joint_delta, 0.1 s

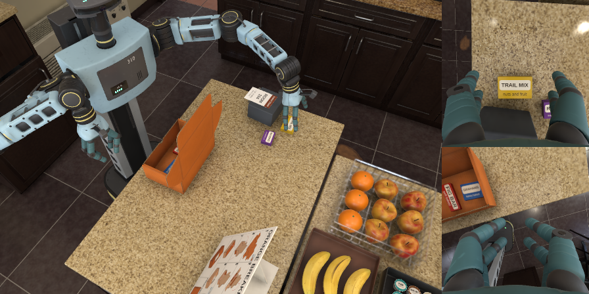R joints 117 76 -81 135 -72 103 -28, 347 -250 1058, 24 -1 -97, 0 -100 1, 30, tips 19 -23 131, 19 23 131, -19 22 131, -19 -23 131. L joints 105 44 -110 61 -86 72 -56, 649 379 937, 29 9 -95, 31 -95 0, 112, tips 19 66 131, 19 -66 131, -19 -66 131, -19 67 131. Torso joints 624. Base. Camera 1028 -439 1883, -42 43 -80, 73 68 -1

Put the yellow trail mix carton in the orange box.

R500500500499500500500501i500500500m500501500r500500499 L500501498503496498507500t500500500i500499499m500500500r500501499 B500500500
